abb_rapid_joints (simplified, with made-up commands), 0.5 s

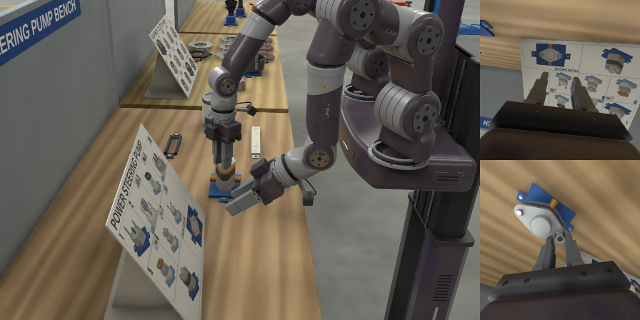R joints -23 35 25 85 0 34 -21, 458 -18 107, 1 0 -100, -70 72 0, 22. L joints 25 9 49 124 -34 -51 -1, 414 247 148, 75 -13 -65, 17 99 0, 45. Torso joints 865. Base. Camera 394 1160 729, 1 -89 -46, -100 -3 2
T_ROB_R: MoveAbsJ [-23.3,35.1,24.9,85.1,0.1,34.4,-20.9], v10, fine, tool0;
T_ROB_R: g_MoveTo 22.5;
T_ROB_L: MoveAbsJ [25.1,9.4,48.7,124.0,-34.0,-51.3,-1.4], v10, fine, tool0;
T_ROB_L: g_MoveTo 45.5;
Set_torso [865.5];
Set_base [0.0,0.0,0.0];

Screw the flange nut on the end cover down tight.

T_ROB_R: MoveAbsJ [-23.9,34.0,25.7,86.2,-0.2,33.7,-83.2], v20, fine, tool0;
Set_base [-0.1,-0.1,0.0];
